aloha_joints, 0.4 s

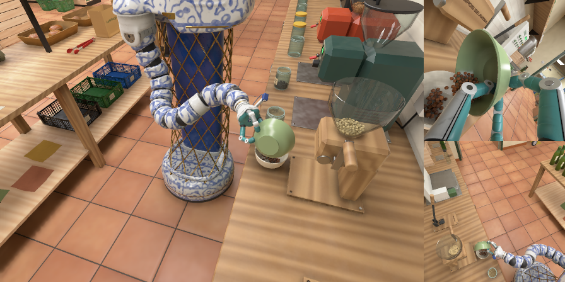R joints -84 9 30 31 -6 -29 129, 524 472 139, 82 58 -3, 57 -79 22, 29, tips 0 8 133, 22 20 134, -21 21 135. Torso joints 373. Camera 1120 496 672, -68 -23 -69, -30 95 -2
[-1.471, 0.151, 0.521, 0.533, -0.111, -0.505, 2.256, 0.20, 0.000, 0.008, 0.133, 0.022, 0.020, 0.134, -0.021, 0.021, 0.135, 0.373]

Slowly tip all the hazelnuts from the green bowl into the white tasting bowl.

[-1.502, 0.141, 0.511, 0.526, -0.212, -0.491, 2.213, 0.19, 0.000, 0.021, 0.119, 0.019, 0.011, 0.132, -0.020, 0.011, 0.133, 0.373]
